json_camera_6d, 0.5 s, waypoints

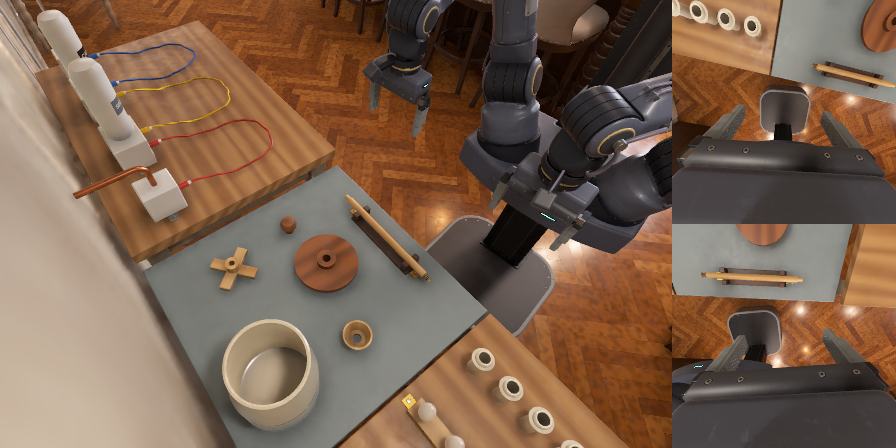R 129 -236 837, -2 57 82, -71 -59 40, 110. L 333 -3 670, -2 57 82, -71 -59 39, 110. Base. Camera 858, 2 -57 -82
{"right": {"position": [0.129, -0.236, 0.837], "rotation": [-0.708, 0.572, -0.414, -0.706, -0.588, 0.395], "gripper": 0.110}, "left": {"position": [0.333, -0.003, 0.670], "rotation": [-0.708, 0.573, -0.414, -0.706, -0.588, 0.395], "gripper": 0.110}, "base": [0.000, 0.000, 0.000]}

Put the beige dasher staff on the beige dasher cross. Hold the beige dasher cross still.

{"right": {"position": [0.127, -0.235, 0.837], "rotation": [-0.708, 0.573, -0.413, -0.706, -0.587, 0.396], "gripper": 0.110}, "left": {"position": [0.331, -0.002, 0.671], "rotation": [-0.708, 0.573, -0.413, -0.706, -0.587, 0.396], "gripper": 0.110}, "base": [0.113, -0.076, -0.092]}
